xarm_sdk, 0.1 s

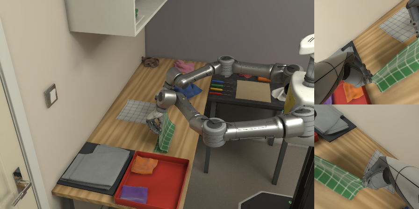R 792 -117 148, -28 0 -96, 96 0 -28, 0, tips 18 48 134, 25 57 136, 7 56 136, -11 51 131. L 776 103 146, -28 -1 -96, -96 0 28, 0, tips 17 -43 135, 26 -52 135, 9 -54 138, -11 -51 132. Base. Camera 428 1484 1195, 21 -82 -53, -97 -25 0
right.set_servo_cartesian([791.6, -116.9, 147.9, -163.7, 0.1, 90.3])
right.set_gripper_position(0)
right.move_thumb(18.1, 48.0, 134.5)
right.move_index(25.4, 56.7, 136.5)
right.move_middle(7.3, 55.8, 136.3)
right.move_ring(-11.4, 51.0, 131.1)
left.set_servo_cartesian([776.3, 103.3, 145.8, 163.7, -0.3, -89.7])
left.set_gripper_position(0)
left.move_thumb(17.3, -43.2, 135.0)
left.move_index(26.0, -52.3, 135.1)
left.move_middle(9.2, -54.3, 137.6)
left.move_ring(-11.3, -51.3, 131.6)
base.move(0.0, 0.0, 0.0)

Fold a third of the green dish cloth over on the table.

right.set_servo_cartesian([797.4, -116.9, 136.7, -163.9, 0.2, 90.3])
right.set_gripper_position(2)
right.move_thumb(21.0, 76.0, 120.6)
right.move_index(20.3, 35.2, 127.1)
right.move_middle(5.9, 45.7, 131.1)
left.set_servo_cartesian([780.8, 104.0, 134.6, 163.9, -0.2, -89.7])
left.move_thumb(20.9, -74.1, 120.7)
left.move_index(20.0, -35.4, 127.8)
left.move_middle(5.8, -42.1, 130.9)
left.move_ring(-11.3, -51.5, 131.4)
base.move(-0.1, 0.0, 0.0)
